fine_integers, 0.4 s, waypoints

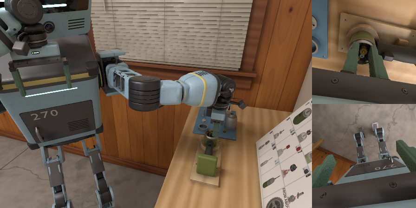R 299 2 370, 0 0 -100, 0 -100 0, 110. L 383 573 94, 0 0 -100, 74 -67 0, 19. Base. Camera 930 72 615, -80 35 -48, 40 92 -1
29885,211,37035,31400,23,36,11000,38277,57251,9399,28720,12726,-52,1862,0,0,0

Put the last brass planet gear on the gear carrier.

29883,205,37044,31401,21,39,11000,38265,57256,10249,28722,12731,-51,1723,-13,10,1
